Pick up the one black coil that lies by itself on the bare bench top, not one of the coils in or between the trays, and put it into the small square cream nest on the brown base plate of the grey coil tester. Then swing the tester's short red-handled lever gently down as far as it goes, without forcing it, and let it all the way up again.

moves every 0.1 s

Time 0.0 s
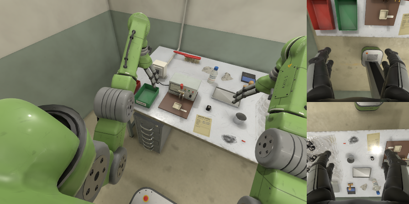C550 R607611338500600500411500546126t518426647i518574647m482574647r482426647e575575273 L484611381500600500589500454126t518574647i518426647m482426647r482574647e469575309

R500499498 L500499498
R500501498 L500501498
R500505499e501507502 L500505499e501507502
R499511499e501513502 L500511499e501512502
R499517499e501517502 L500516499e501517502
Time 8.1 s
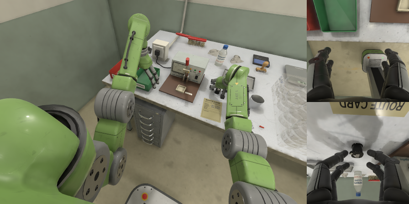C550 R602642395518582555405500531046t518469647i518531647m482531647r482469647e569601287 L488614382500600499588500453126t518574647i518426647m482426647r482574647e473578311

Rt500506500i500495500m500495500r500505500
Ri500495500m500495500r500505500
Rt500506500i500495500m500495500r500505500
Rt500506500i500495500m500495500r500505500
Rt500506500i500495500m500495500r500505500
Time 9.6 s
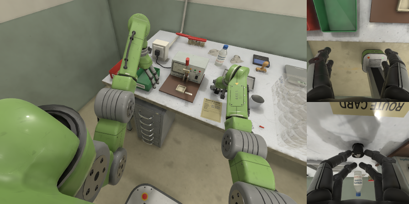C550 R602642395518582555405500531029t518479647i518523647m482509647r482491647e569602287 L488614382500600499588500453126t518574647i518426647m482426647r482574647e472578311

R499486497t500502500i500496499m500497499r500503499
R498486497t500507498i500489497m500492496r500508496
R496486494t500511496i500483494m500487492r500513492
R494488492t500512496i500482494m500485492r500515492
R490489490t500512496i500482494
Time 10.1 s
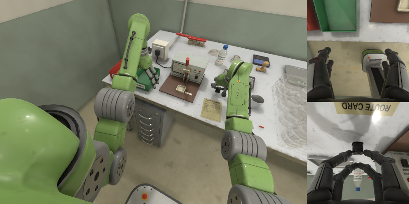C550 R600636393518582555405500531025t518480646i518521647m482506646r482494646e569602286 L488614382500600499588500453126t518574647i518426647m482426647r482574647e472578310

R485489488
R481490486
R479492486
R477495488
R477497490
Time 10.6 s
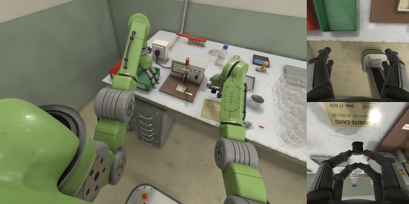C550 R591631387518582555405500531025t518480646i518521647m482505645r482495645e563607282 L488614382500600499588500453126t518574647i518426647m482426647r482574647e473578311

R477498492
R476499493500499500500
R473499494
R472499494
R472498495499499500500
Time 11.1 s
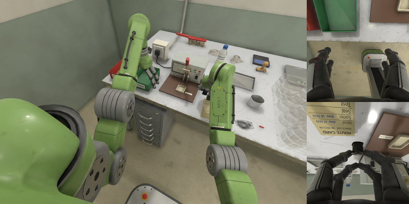C550 R577630384517581555405500530025t518480646i518521647m482505645r482495645e556611279 L488614382500600499588500453126t518574647i518426647m482426647r482574647e473578311

R473498496
R474499499
R475499502
R477499505
R478500507
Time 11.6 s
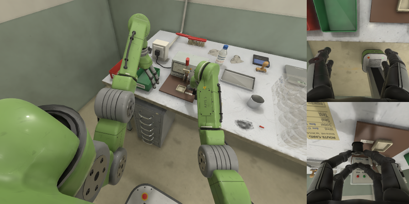C550 R561630385517582555404501529025t518480646i518521647m482505645r482495645e550610280 L488614382500600499588500453126t518574647i518426647m482426647r482574647e473578311

R477501509
R477502510
R480502509
R482502508
R485502508501499500500
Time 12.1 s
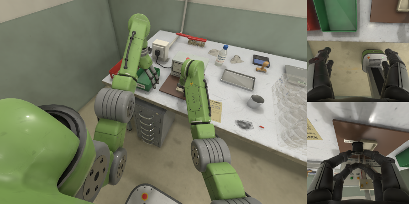C550 R550632390517582554404501529025t518480646i518521647m482505645r482495645e544607284 L488614382500600500588500453126t518574647i518426647m482426647r482574647e473578311

R489502508
R494502509
R497501511
R499501512
R500501510
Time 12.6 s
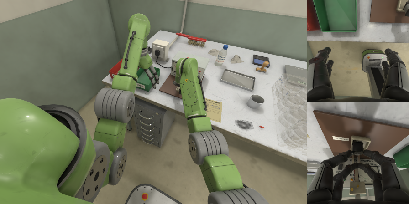C550 R546634397517582555404501529025t518480646i518521647m482505645r482495645e543602288 L488614382500600500588500453126t518574647i518426647m482426647r482574647e473578311

R501500505
hold
hold
hold
R500499499502500500500
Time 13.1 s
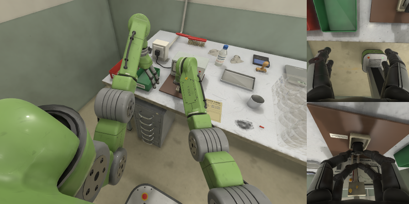C550 R546634399517582555404501529025t518480646i518521647m482505645r482495645e543601289 L488614382500600499588500453126t518574647i518426647m482426647r482574647e473578311

R500499499503499500500
R499499498504499500500
R499499497505499499500
R499500497506498499500
R499499498507498499500
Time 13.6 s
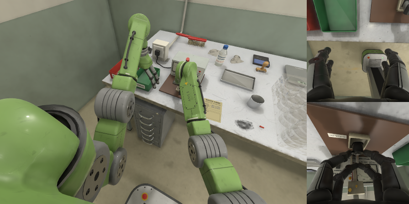C550 R546634399516577562404499526025t518480646i518521647m482505645r482495645e543606286 L488614382500600499588500453126t518574647i518426647m482426647r482574647e473578311

R500499497507498499500
R500500497507498499500
R500501497507498499500
R499501497507498499500
R499502497507499499500
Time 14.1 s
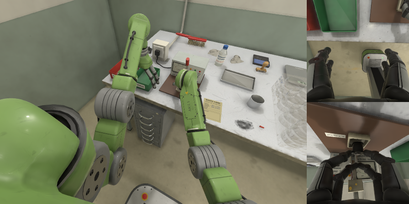C550 R545634398515568572403498523025t518480646i518521647m482505645r482495645e543614280 L488614382500600499588500453126t518574647i518426647m482426647r482574647e473578311

R500503497506499499500
R500505497
R501505498
hold
hold
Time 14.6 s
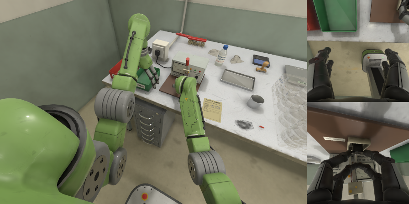C550 R545637398515564575402498522025t518480646i518521647m482505645r482495645e543618277 L488614382500600499588500453126t518574647i518426647m482426647r482574647e473578311

hold
Rt500506498i500491498m500493497r500507497
Rt500501500i500499500m500499500r500501500
Rt500499500i500501500m500501500r500499500
Rt500498500i500501500m500502500r500498500
R500500499t500498499i500502499m500502499r500498499
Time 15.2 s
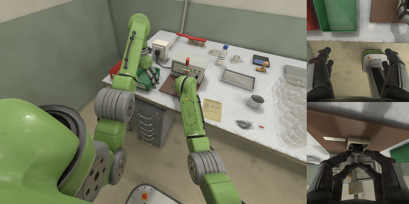C550 R545637398515564575402498522029t518478647i518523647m482508646r482492646e543618277 L488614382500600499588500453126t518574647i518426647m482426647r482574647e473578311

Rt500497500i500502500m500502500r500498500
Rt500492500i500508499m500513500r500487500
Rt500487500i500513500m500523501r500477501
Rt500488500i500512500m500523501r500477501
Rt500494500i500507500
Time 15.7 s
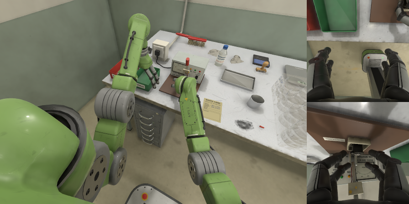C550 R545637398515564575402498522055t518465646i518535647m482529647r482471647e543618277 L488614382500600499588500453126t518574647i518426647m482426647r482574647e473578311

Rt500499500i500501500
Rt500502500i500498500m500503500r500497500
R499496495
R497492490
R496487485
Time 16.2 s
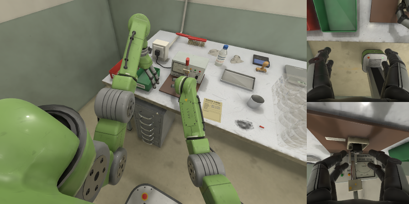C550 R544635395515564575402498522053t518466646i518534647m482533647r482467647e543619276 L488614382500600499588500453126t518574647i518426647m482426647r482574647e473578311

R497484482
R498482481t500498500i500502500m500503500r500497500
R500482480
R505484477t500495500i500505500m500506500r500494500
R512485475t500494500i500506500m500506500r500494500
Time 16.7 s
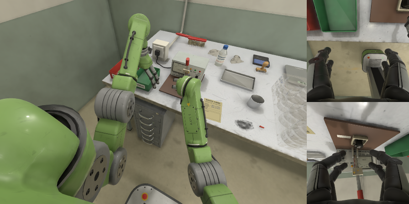C550 R544627385515564575402498522057t518464646i518536647m482536647r482464647e543622270 L488614382500600499588500453126t518574647i518426647m482426647r482574647e473578311

R519486473
R524486473t500492500i500508500m500508500r500492500
R527488474t500496500i500504500m500504500r500496500e512502484
R529490475t500492500i500508500m500508500r500492500
R530491476499499500500t500497500i500504500m500504500r500496500
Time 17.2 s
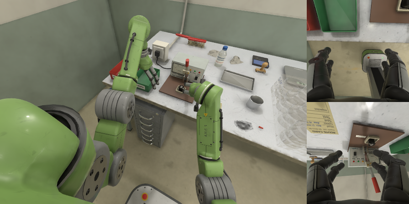C550 R558621370515564575402498521077t518453646i518546647m482546647r482454647e548626261 L488615382500600499588500453126t518574647i518426647m482426647r482574647e473579311

R531492477t500492500i500508500m500508500r500492500
R531492479499498499500t500497500i500504500m500504500r500496500
R529492480499498499500t500492500i500508500m500508500r500492500
R528492480499498500500t500497500i500504500m500503500r500497500
R527493481498498500500t500492500i500508500m500508500r500492500
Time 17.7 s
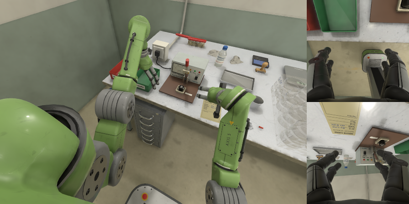C550 R574617359512565575401499517093t518445647i518554647m482554647r482446647e555627256 L488615382500600499588500453126t518574647i518426647m482426647r482574647e473579311

R526494484498498499500t500498500i500502500m500503500r500497500
R524497486499498499500t500493500i500507500m500507500r500493500
R521498487t500498500i500502500m500502500r500498500
R517499489499499500500t500493500i500508500m500507500r500493500
R511499492t500493500i500511499m500511499r500489499
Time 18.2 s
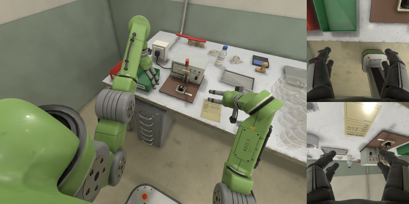C550 R585616353510566574401500514110t518437647i518563647m482562647r482438647e561627253 L488615382500600499588500453126t518574647i518426647m482426647r482574647e473579311

Rt500488500i500513499m500513499r500487499
R501500499
Rt500494500m500505500r500495500
hold
hold
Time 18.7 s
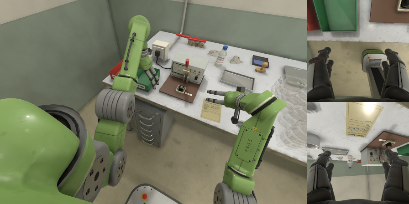C550 R585616352510567574401500514126t518426647i518574646m482574646r482426646e561627253 L488615382500600499588500453126t518574647i518426647m482426647r482574647e473579311

L505497503504500498500t500497500i500502500m500502500r500498500
L510494507507500496500t500494502i500509503m500509503r500491503e503515504
Re501499501 L515491510509500495500t500498500i500502500m500502500r500498500
L520490512511500495500t500495499i500505499m500505499r500495499
L522487512512500494500t500491499i500508499m500508499r500492499
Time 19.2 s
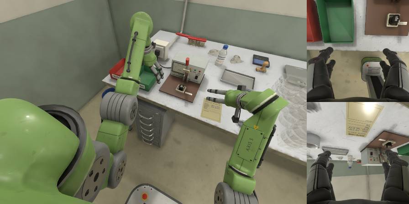C550 R585615352510567574401500514126t518426647i518574646m482574647r482426647e561625253 L496610388508599515588500453119t518568647i518433647m482433647r482567647e474584312

R500500498 L522487510512500494500t500490499i500510499m500510499r500490499
L524482507512500494500t500491500i500511500m500511500r500489500
L525479504511500494500t500493500i500511500m500511500r500489500
L526475499510500495500t500495500i500511500m500511500r500489500
L527473495509500495500t500495500i500511500m500511500r500489500
